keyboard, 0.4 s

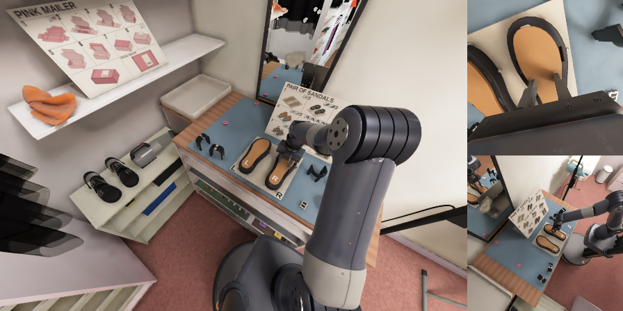R 254 642 431, 0 100 0, 81 0 -58, 36. Base. Camera 708, 0 80 59, 100 0 0

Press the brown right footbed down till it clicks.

> r22 w3
